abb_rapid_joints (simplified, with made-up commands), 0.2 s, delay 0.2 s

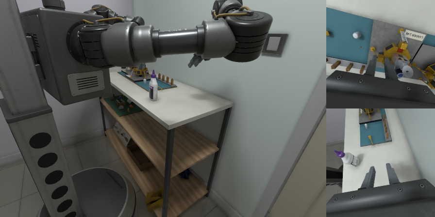R joints 99 59 -76 102 -72 27 -115, 543 -286 1020, 19 63 -76, 97 -21 6, 31. L joints 113 18 -117 79 -72 21 135, 623 194 927, 8 -1 -100, 26 96 1, 22. Torso joints 626. Camera -169 -702 1146, 69 59 -43, 66 -75 4
T_ROB_R: MoveAbsJ [99.1,59.3,-76.2,101.6,-71.8,27.3,-115.1], v10, fine, tool0;
T_ROB_R: g_MoveTo 31.5;
T_ROB_L: MoveAbsJ [113.3,18.0,-116.6,79.3,-72.1,21.5,135.4], v10, fine, tool0;
T_ROB_L: g_MoveTo 22.4;
Set_torso [625.8];

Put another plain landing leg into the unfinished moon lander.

T_ROB_R: MoveAbsJ [99.2,59.4,-76.2,101.3,-71.9,27.6,-115.4], v30, fine, tool0;
T_ROB_L: MoveAbsJ [114.0,13.4,-121.2,71.9,-73.4,29.8,131.4], v150, fine, tool0;
T_ROB_L: g_MoveTo 7.4;
Set_torso [624.9];
